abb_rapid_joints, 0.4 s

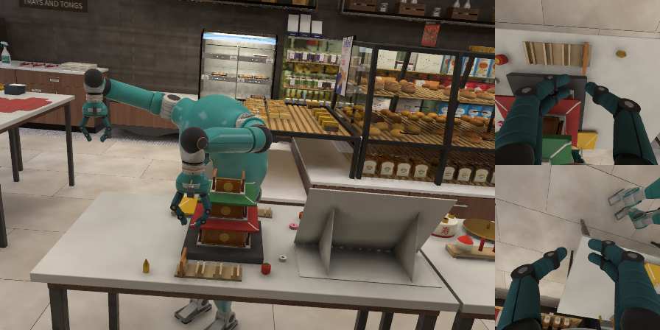R joints 111 76 -62 106 107 -103 -90, 473 -232 213, 0 0 -100, -85 53 0, 31, tips 0 -24 145, 12 23 146, -12 24 146. L joints 106 72 -71 51 -86 99 -47, 607 460 155, -2 0 -100, 63 -78 -1, 22, tips 0 20 145, 12 -19 146, -12 -19 147. Torso joints 410. Base. Camera 1332 1192 678, -75 -57 -32, -63 78 8
T_ROB_R: MoveAbsJ [111.4,76.0,-61.9,105.6,106.6,-103.2,-90.0], vmax, fine, tool0;
T_ROB_R: g_MoveTo 30.7;
T_ROB_R: Set_thumb [0.0,-24.2,145.1];
T_ROB_R: Set_index [11.5,23.5,146.3];
T_ROB_R: Set_middle [-11.5,23.6,146.2];
T_ROB_L: MoveAbsJ [106.4,71.6,-70.6,50.6,-85.8,99.4,-47.3], vmax, fine, tool0;
T_ROB_L: g_MoveTo 22.1;
T_ROB_L: Set_thumb [0.0,20.3,145.2];
T_ROB_L: Set_index [11.5,-18.9,146.5];
T_ROB_L: Set_middle [-11.5,-19.0,146.8];
Set_torso [410.1];
Set_base [0.0,0.0,0.0];

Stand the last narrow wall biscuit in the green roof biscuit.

T_ROB_R: MoveAbsJ [111.4,76.1,-61.9,105.7,106.6,-103.1,-90.0], vmax, fine, tool0;
T_ROB_R: g_MoveTo 31.0;
T_ROB_R: Set_thumb [0.0,-24.9,145.2];
T_ROB_R: Set_index [11.5,23.9,146.1];
T_ROB_R: Set_middle [-11.5,23.7,146.1];
T_ROB_L: MoveAbsJ [101.2,64.9,-71.1,41.4,-86.9,92.0,-51.5], vmax, fine, tool0;
T_ROB_L: g_MoveTo 21.8;
T_ROB_L: Set_thumb [0.0,19.7,145.1];
T_ROB_L: Set_index [11.5,-19.0,146.4];
T_ROB_L: Set_middle [-11.5,-18.8,146.8];
Set_base [0.0,0.2,0.0];
